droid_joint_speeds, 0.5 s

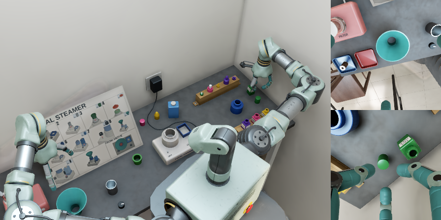R joints 119 97 -119 80 -128 108 -139, 292 -689 109, -1 0 -100, -3 -100 0, 36, tips 0 -26 146, 22 13 147, -22 13 146. L joints 111 46 -96 91 -118 123 -88, 515 285 284, 0 0 -100, 0 -100 0, 142, tips 0 82 147, 71 -41 147, -71 -41 147. Torso joints 402. Base. Camera -239 459 1378, 45 -45 -77, -72 -70 -2

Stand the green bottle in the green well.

[-0.16, -0.21, -0.12, -0.32, 0.37, -0.31, -0.08, 0.75, 0.000, 0.000, 0.000, 0.000, 0.000, 0.000, 0.000, 0.000, 0.000, 0.00, 0.00, 0.00, 0.01, 0.00, 0.00, 0.00, 0.00, 0.000, 0.000, 0.000, 0.000, 0.000, 0.000, 0.000, 0.000, 0.000, 0.000, 0.000, 0.000, 0.000]
